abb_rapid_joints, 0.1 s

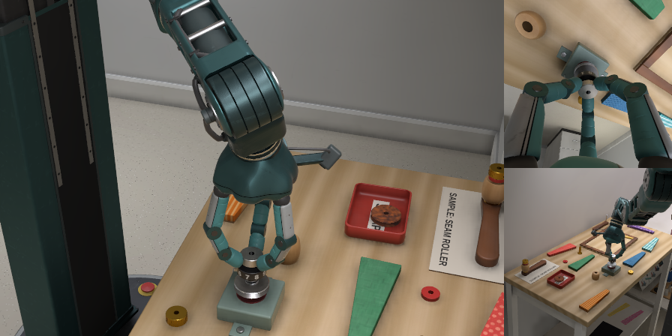R joints 37 47 35 20 -109 37, 485 -277 88, 3 -11 -99, 30 -95 11, 20, tips 0 -18 151, 15 9 151, -17 10 152. Torso joints 834. Base. Camera 853 -910 707, -42 72 -56, 86 50 0
MoveAbsJ [37.3,46.7,34.8,19.7,-108.9,37.4], vmax, fine, tool0;
g_MoveTo 19.5;
Set_thumb [0.0,-17.8,150.5];
Set_index [15.0,8.7,151.5];
Set_middle [-16.5,9.5,151.9];
Set_torso [834.5];
Set_base [0.0,0.0,0.0];

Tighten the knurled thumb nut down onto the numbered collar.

MoveAbsJ [40.1,41.2,45.5,32.0,-102.5,65.8], vmax, fine, tool0;
g_MoveTo 4.6;
Set_thumb [0.0,6.9,135.8];
Set_index [-17.6,-10.5,125.4];
Set_middle [17.3,-10.4,125.3];
